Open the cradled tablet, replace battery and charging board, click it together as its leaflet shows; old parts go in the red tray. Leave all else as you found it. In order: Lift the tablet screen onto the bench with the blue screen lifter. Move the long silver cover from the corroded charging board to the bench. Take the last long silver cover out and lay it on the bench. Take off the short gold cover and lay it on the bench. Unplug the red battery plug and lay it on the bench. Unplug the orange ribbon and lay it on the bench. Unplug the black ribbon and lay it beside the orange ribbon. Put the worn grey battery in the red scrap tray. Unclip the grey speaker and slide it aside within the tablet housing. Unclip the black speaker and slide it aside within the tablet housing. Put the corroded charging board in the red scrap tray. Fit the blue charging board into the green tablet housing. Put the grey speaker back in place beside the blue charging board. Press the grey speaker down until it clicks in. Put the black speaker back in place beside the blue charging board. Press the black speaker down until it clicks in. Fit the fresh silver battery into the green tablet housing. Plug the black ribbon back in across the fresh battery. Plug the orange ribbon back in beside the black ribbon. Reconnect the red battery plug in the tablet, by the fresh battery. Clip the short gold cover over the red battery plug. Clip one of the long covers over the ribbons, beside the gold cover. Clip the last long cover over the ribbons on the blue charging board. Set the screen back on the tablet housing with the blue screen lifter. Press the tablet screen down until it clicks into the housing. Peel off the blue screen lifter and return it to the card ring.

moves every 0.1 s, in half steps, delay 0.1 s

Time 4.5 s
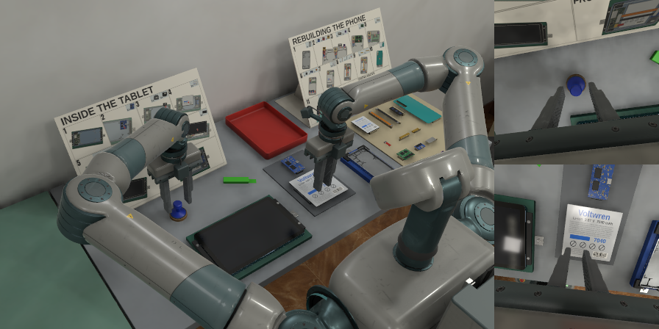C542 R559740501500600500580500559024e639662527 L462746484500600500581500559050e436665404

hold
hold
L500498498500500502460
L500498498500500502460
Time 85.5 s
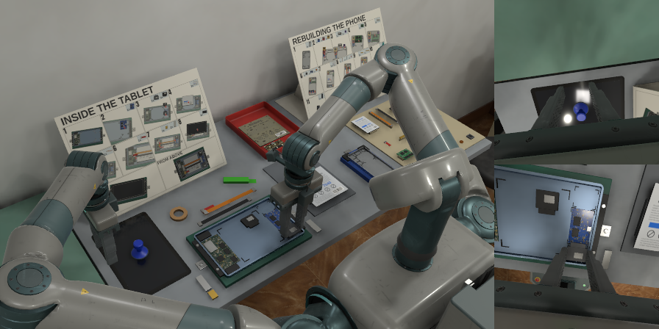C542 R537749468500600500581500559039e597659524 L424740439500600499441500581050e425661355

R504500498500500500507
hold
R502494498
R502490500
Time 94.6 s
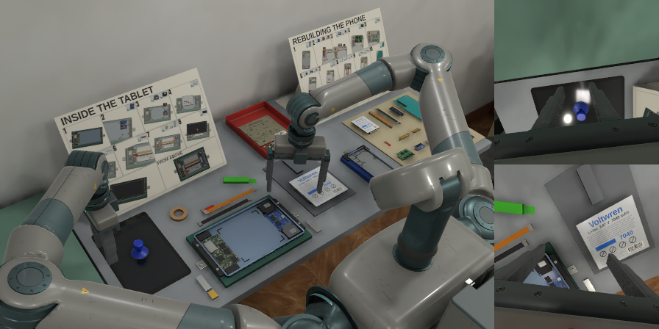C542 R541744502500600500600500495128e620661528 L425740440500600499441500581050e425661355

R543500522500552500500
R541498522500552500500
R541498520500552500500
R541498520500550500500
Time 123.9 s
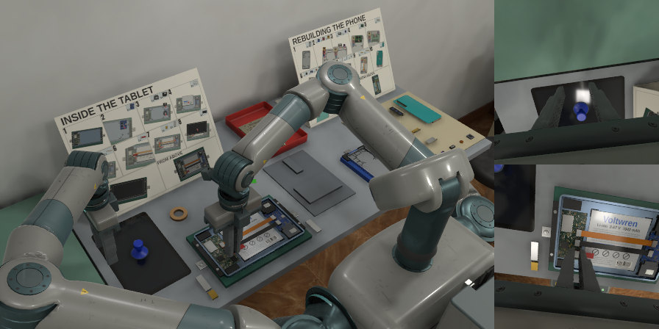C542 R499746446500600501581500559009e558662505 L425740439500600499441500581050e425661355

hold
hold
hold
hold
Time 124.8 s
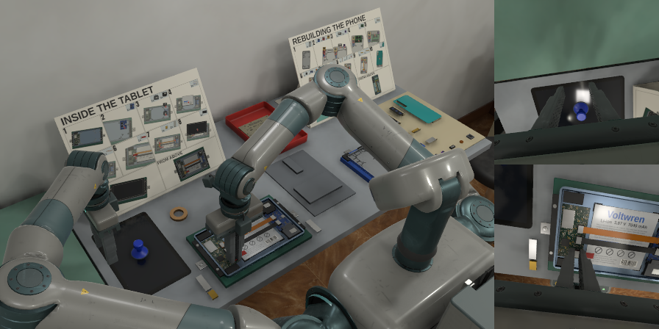C542 R500749445500600500581500559009e557664505 L425740439500600499441500581050e425661355

hold
R502510498
R502504498
R502502498
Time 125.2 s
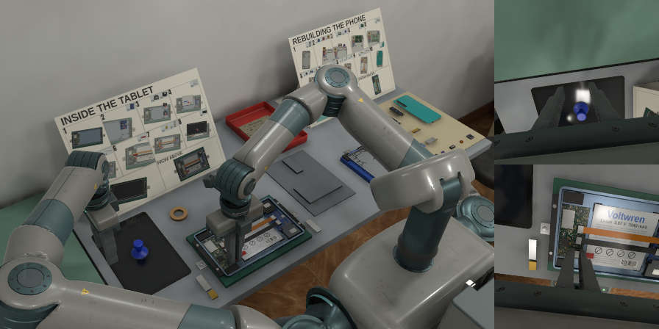C542 R500750445500600500581500559009e557664505 L425740439500600499441500581050e425661356

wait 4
R502498500
hold
hold
hold
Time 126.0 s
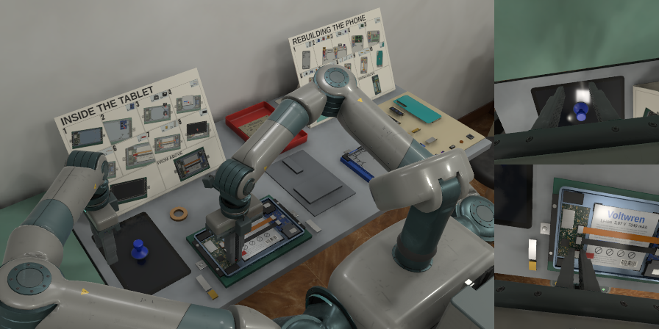C542 R500750445500600500581500559009e557664505 L424740440500600499441500581050e425661355

R502498500500500500515
hold
hold
hold
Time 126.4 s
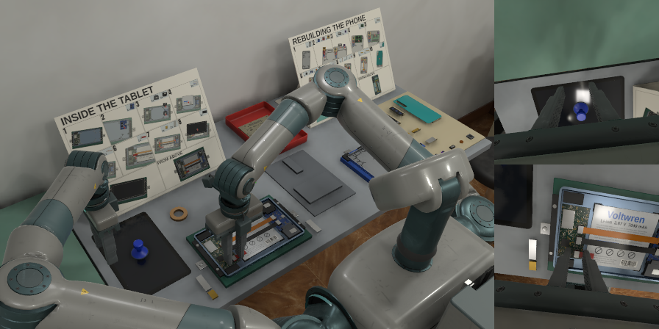C542 R500750445501600500581499559024e557664505 L424740440500600499441500581050e425661355

R502496498
R502488498
R497480488500500502500
R484472461
R467472428
R450482400500498500500
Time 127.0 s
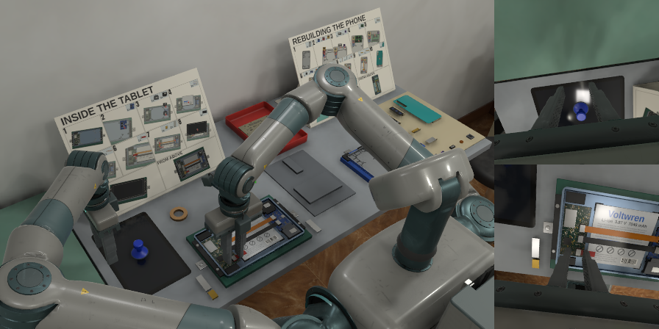C542 R499747443500600500581500559024e556663503 L425740440500600499441500581050e425661355

R445498389
R452522400
R465538426500498502500
R482544457e464524464
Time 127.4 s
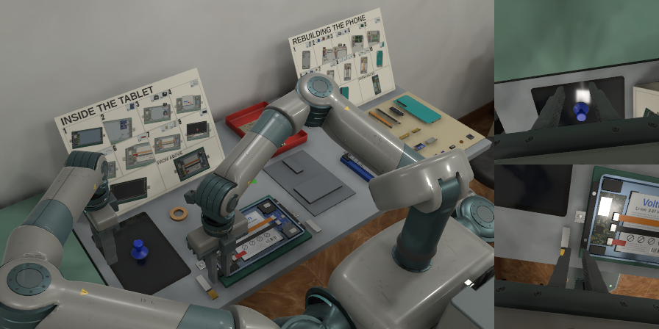C542 R490746426501600500580499560024e544663490 L424740439500600499441500581050e425661355

R493538482
R500524494
hold
hold
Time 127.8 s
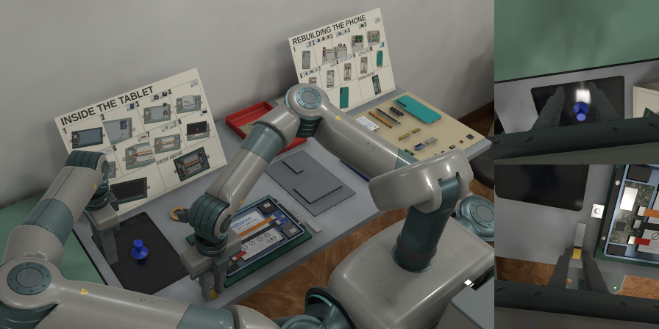C542 R488753421500600500580500560024e539666486 L425740440500600499441500581050e425661356

hold
R502498500500500500476
hold
hold
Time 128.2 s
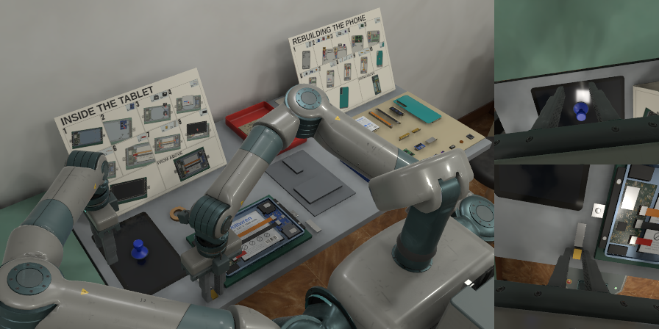C542 R488753421500600500580500560015e539666486 L425740440500600499441500581050e425661356

hold
R504498500
R504492500
R504482502
R511462519
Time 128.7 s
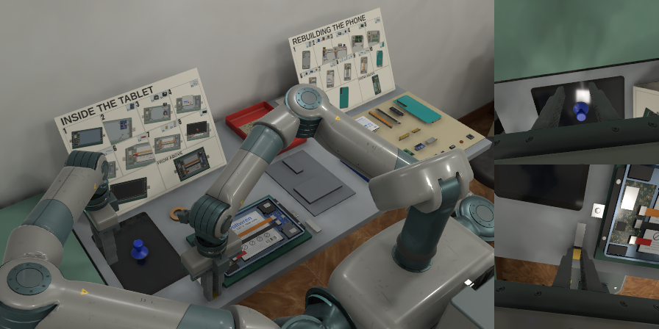C542 R488753421500600500580500560015e539666486 L424740440500600499441500581050e425661356

R524442541500502500500
R541444576
R556462603
R561490609
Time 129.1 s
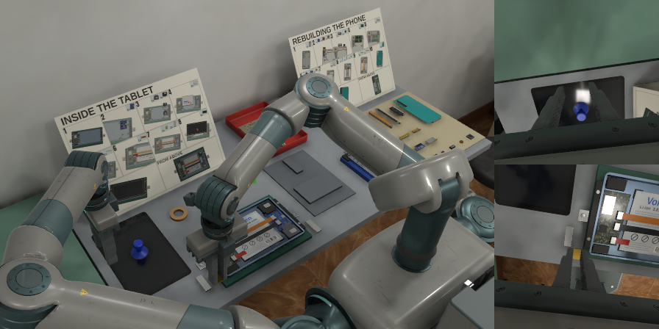C542 R492745429500600500580500560015e545662491 L425740439500600499441500581050e425661356

R556512597500502498500
R539524566
R520526535e521512523
R507520512
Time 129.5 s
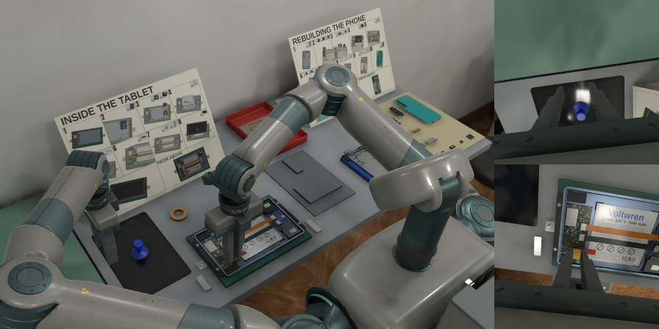C542 R500747444500600500581500559015e557663504 L425740440500600499441500581050e425661355

hold
hold
hold
hold
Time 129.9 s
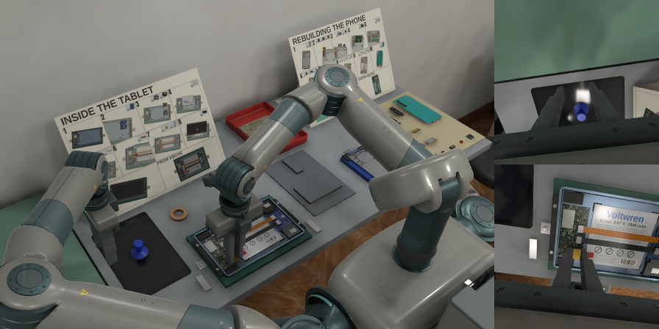C542 R500749445500600500581500559015e557664505 L424740439500600499441500581050e425661355

hold
R502500498
R502502498
R502512498
R502518498
R504518500
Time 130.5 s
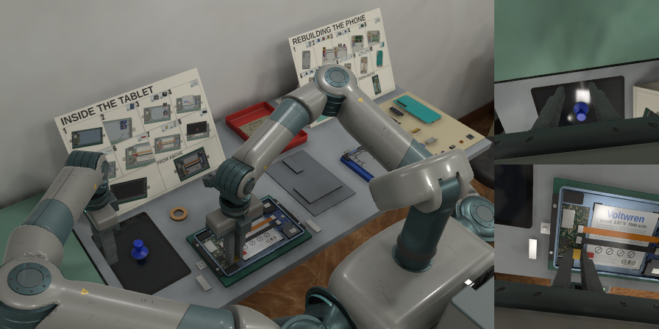C542 R500749445500600500581500559015e557664505 L425740440500600499441500581050e425661355

R504516500
R504508500
R504502500500500500500
hold
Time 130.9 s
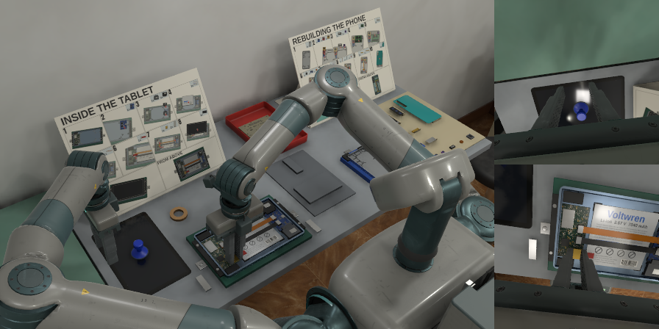C542 R500750445500600500581500559015e557664505 L425740439500600499441500581050e425661356

R504500498
hold
hold
R502500498500500500510
R502500498500500500509
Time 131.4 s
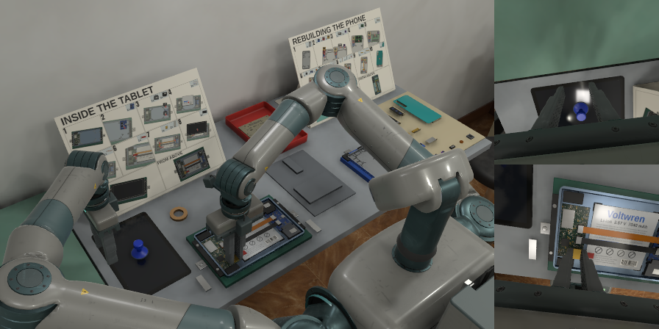C542 R500750445500600500581500559015e557664505 L424740440500600499441500581050e425661355

hold
R502500500
hold
R502492500
R498482496
R481472481
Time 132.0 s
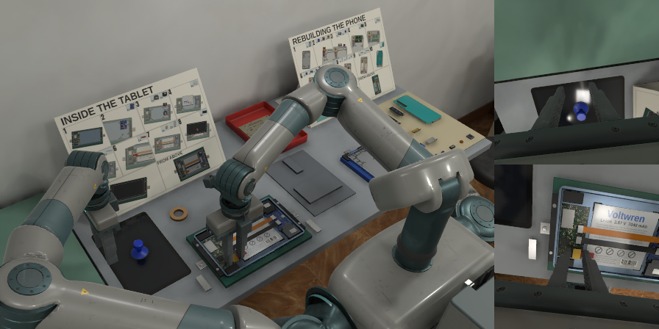C542 R500749445500600500581500559024e557664505 L425740440500600499441500581050e425661355

R458470460
R433478439
R419488428500498500500
R423504433
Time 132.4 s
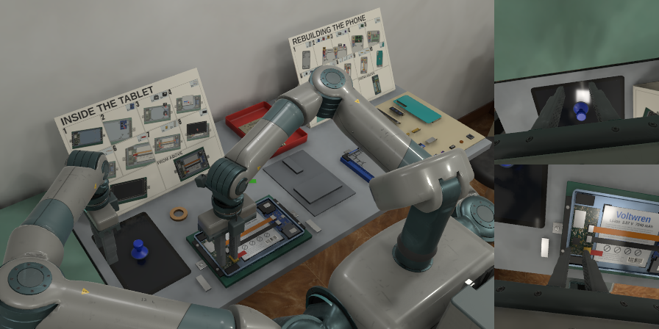C542 R494745440500600500581500559024e552663499 L425740440500600499441500581050e425661355

R436520443e441520439
R462540464
R483550481
R496540494
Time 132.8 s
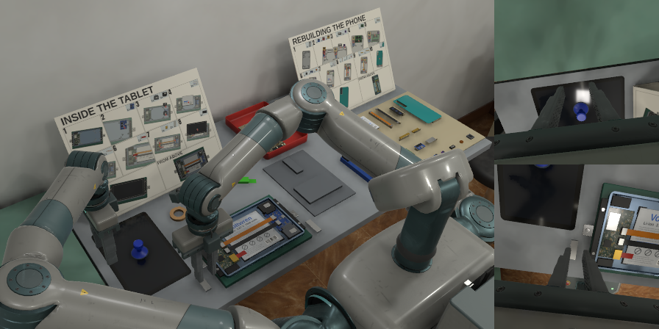C542 R483748430501600500580499560024e541666489 L424740439500600499441500581050e425661356

hold
hold
hold
hold
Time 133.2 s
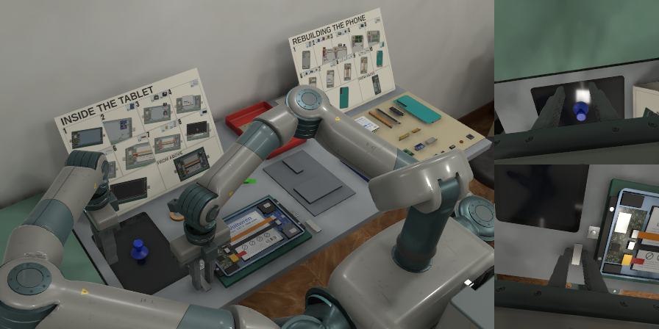C542 R482753429500600500580500559024e540668488 L425740440500600499441500581050e425661356

hold
R502498500500500500476
hold
hold
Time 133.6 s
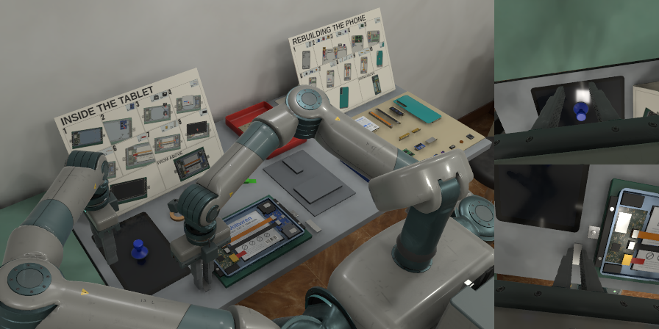C542 R482753429500600500580500560015e540668488 L425740440500600499441500581050e425661355

hold
R502496500
R502490500
R506474506
R513454519
R524446539
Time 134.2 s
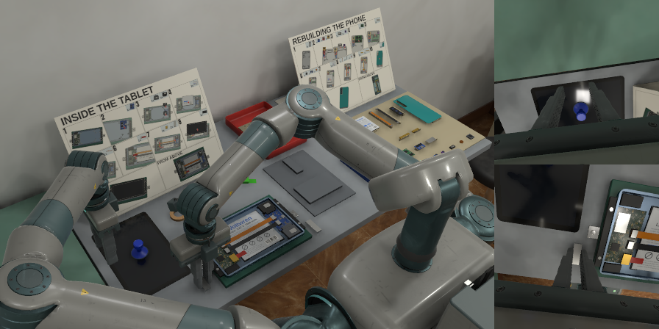C542 R482752429500600500580500560015e540668488 L424740440500600499441500581050e425661355

R537452564
R546468584
R552484594500502500500
R550500590e567500565
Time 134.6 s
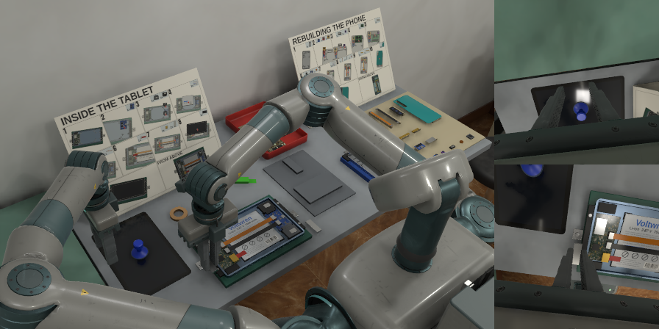C542 R486744438500600500580500560015e548664495 L425740440500600499441500581050e425661356

R543514576
R532522551
R517524529
R508520510
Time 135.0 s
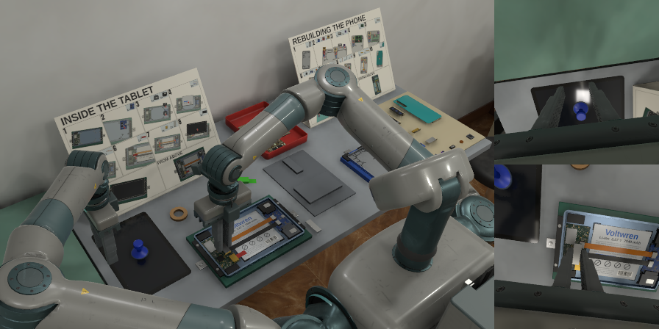C542 R493746451500600500581500559015e558664505 L425740440500600499441500581050e425661355

R504512502
hold
hold
R502498500
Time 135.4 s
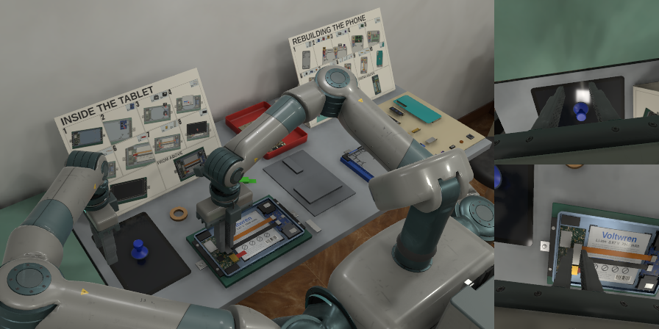C542 R494749453500600500581500559015e558666506 L424740439500600499441500581050e425661355

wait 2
R502500500
R502504500
R502512500
R502518500
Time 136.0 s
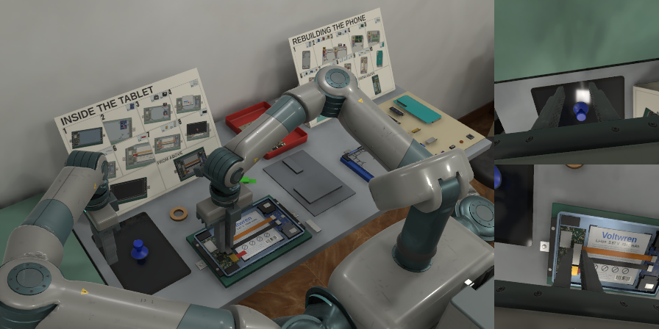C542 R494749453500600500581500559015e558666506 L425740440500600499441500581050e425661355

R502518498
hold
R504508500
R504502500
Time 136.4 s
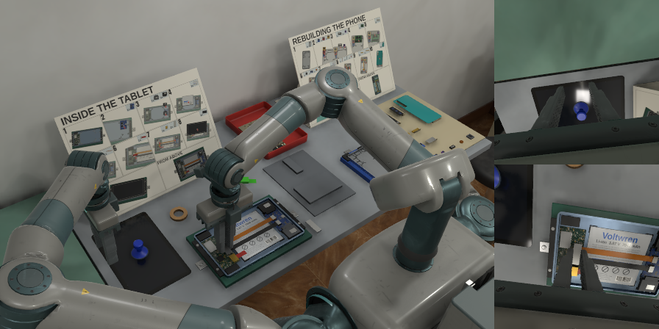C542 R494749453500600500581500559015e558667506 L425740439500600499441500581050e425661355

hold
hold
hold
R502498500500500500500
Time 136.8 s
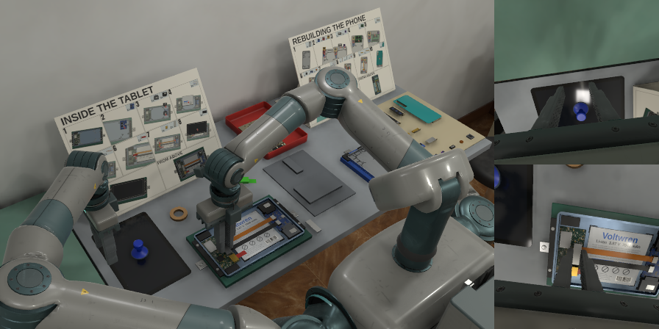C542 R494749453500600500581500559015e558667507 L424740440500600499441500581050e425661355

hold
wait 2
R502498500500500500510
R502498500500500500509
hold
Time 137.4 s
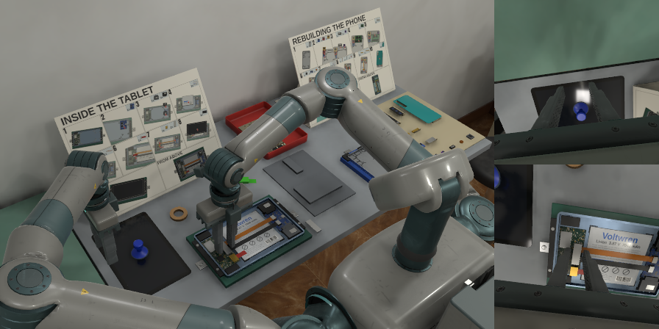C542 R494749453500600500581500559025e558667507 L425740440500600499441500581050e425661355

hold
R504496498
R504488498
R514480503
R541470514
R575468527
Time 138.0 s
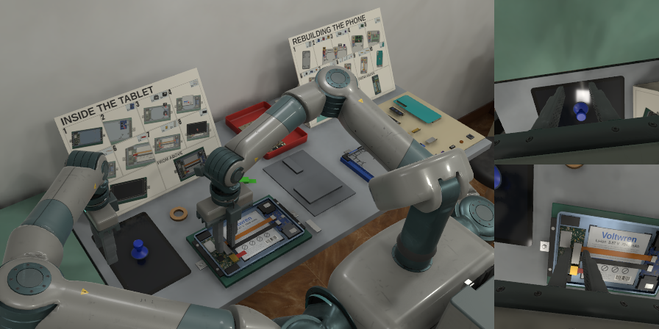C542 R494748453500600500581500559024e559666507 L424740440500600499441500581050e425661355

R606476539
R624486545e608484559
R634494550
R636498550
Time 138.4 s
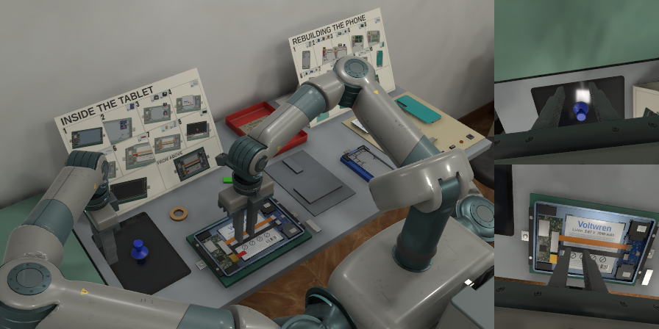C542 R509744459499600500581501559024e572663515 L425740440500600499441500581050e425661355

R638500550
R638500550e634504546
R638498550e640504538
R632504548e639510532
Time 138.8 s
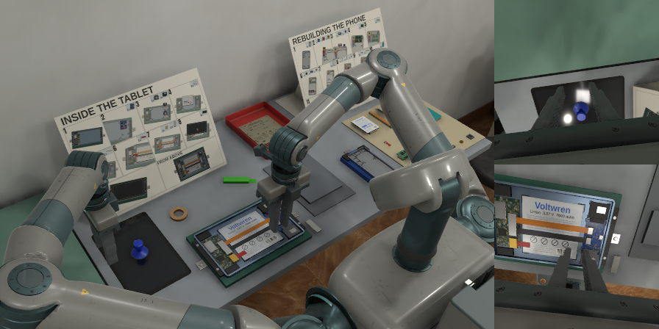C542 R531744468499600500581501559024e594662524 L425740440500600499441500581050e425661355

R614516541e621522525
R587534532
R551550518
R526552507
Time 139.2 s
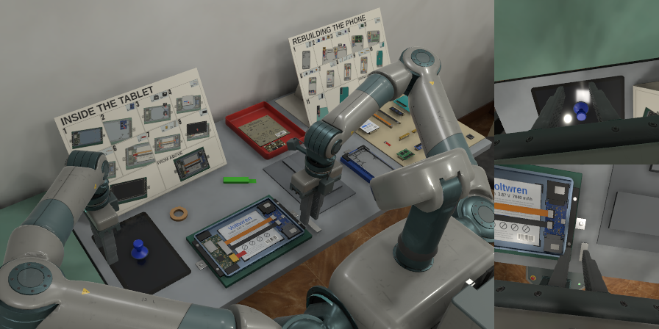C542 R550746475499600500581501559024e615665529 L425740440500600499441500581050e425661355

R510536500
hold
hold
hold
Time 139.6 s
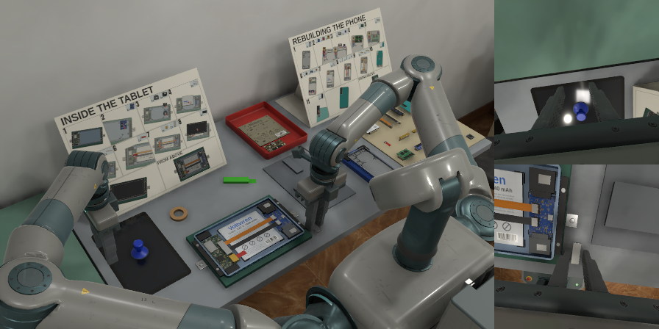C542 R553753476500600500581500559024e617670530 L424740440500600499441500581050e425661355

hold
R500498500500500500476
hold
hold
hold
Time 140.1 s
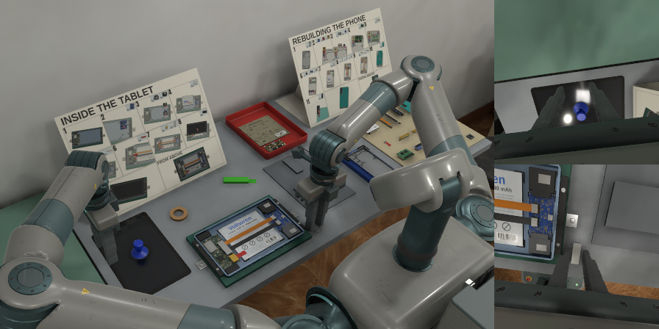C542 R553753476500600500581500559024e616670530 L425740440500600499441500581050e425661355

hold
hold
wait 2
R502492500
R502470500
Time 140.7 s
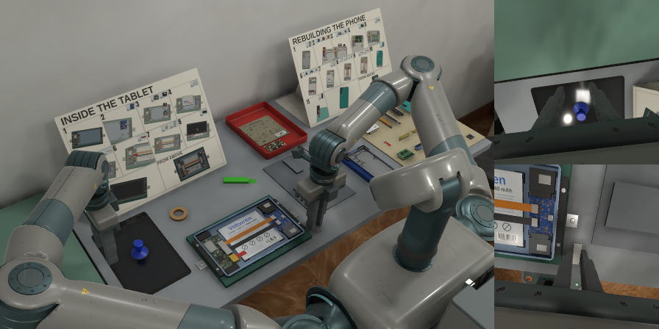C542 R553753476500600500581500559015e616670530 L425740440500600499441500581050e425661355

R492452500
R464444500e475462487
R430454501e443468485
R398470506e415480484
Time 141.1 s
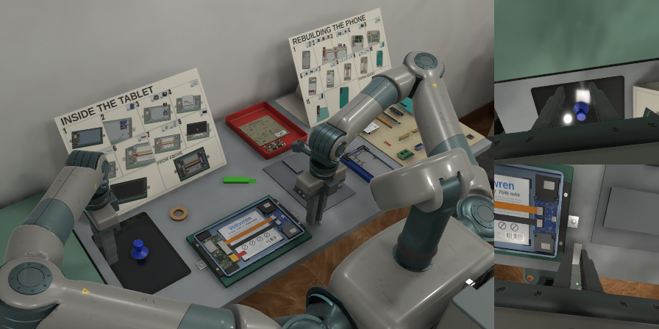C542 R551747476500600500581500559015e616666529 L425740440500600499441500581050e425661355

R386490505e401498484
R394508505e409510486
R416522502
R452526502
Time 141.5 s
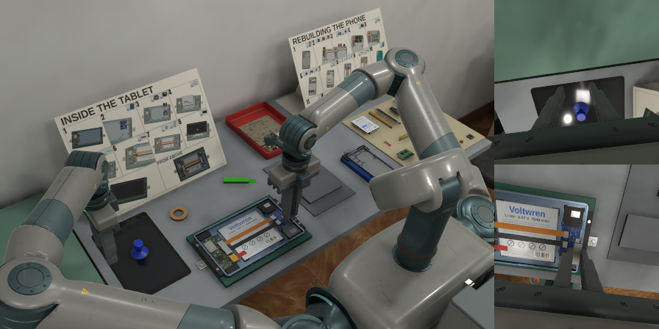C542 R534744477501600499581499559015e601664526 L424740440500600499441500581050e425661355

R480524501
hold
hold
hold
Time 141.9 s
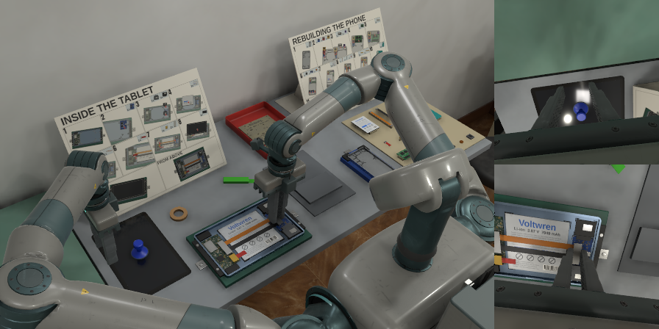C542 R527748477500600500581500559015e596667526 L425740440500600499441500581050e425661355

hold
R502502500
R502506500
R502514498
R502518498
